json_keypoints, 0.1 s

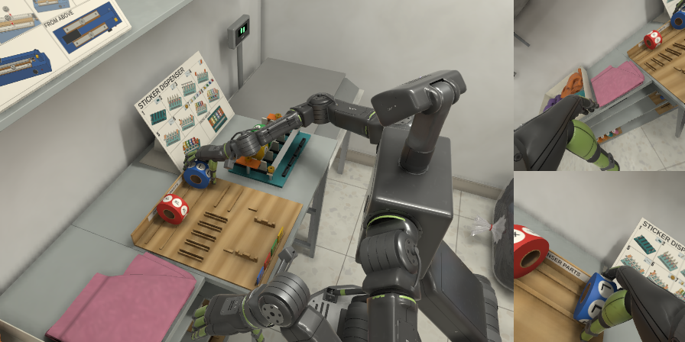R 648 -128 834, 34 12 -93, 94 -4 34, 93, tips 15 -8 124, 24 99 125, 6 100 126, -10 40 65, -21 40 59. L 311 440 1019, -1 0 -100, -100 0 1, 96, tips 15 12 123, 21 -106 124, 4 -106 125, -13 -107 122, -28 -104 102. Base. Camera 147 783 1792, 23 -70 -68, -95 -31 0
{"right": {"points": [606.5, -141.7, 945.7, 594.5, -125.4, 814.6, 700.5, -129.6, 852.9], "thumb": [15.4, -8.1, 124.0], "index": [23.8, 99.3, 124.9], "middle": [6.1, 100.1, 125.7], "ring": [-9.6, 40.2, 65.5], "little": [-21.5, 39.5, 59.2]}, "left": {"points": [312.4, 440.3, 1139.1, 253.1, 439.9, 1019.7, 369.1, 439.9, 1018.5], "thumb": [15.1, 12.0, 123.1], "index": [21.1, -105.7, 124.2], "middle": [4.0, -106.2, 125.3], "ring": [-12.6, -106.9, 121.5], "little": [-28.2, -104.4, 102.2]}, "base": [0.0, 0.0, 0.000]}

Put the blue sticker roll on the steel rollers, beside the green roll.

{"right": {"points": [606.6, -142.1, 952.7, 602.3, -126.1, 824.5, 692.7, -129.7, 857.0], "thumb": [14.3, 12.1, 127.9], "index": [22.9, 86.3, 126.8], "middle": [6.1, 90.3, 125.7], "ring": [-9.6, 40.2, 62.5], "little": [-21.0, 39.5, 56.8]}, "left": {"points": [312.3, 440.2, 1139.0, 253.1, 440.0, 1019.6, 369.1, 439.9, 1018.5]}, "base": [0.2, -0.1, 0.000]}
